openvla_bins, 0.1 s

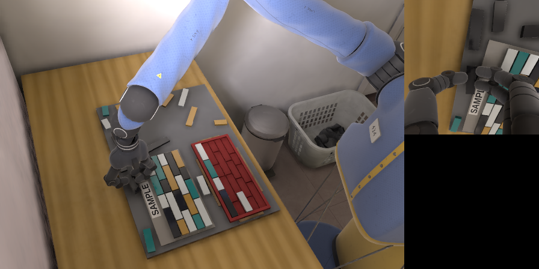R -216 139 1164, -9 64 77, 84 -37 41, 14, tips 0 -19 159, 15 17 161, -15 17 161. Base. Camera 1033, 9 -64 -76

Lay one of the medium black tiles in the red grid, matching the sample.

143 125 127 128 129 129 0 128 128 128 128 128 128 128 128 128 128 128 128
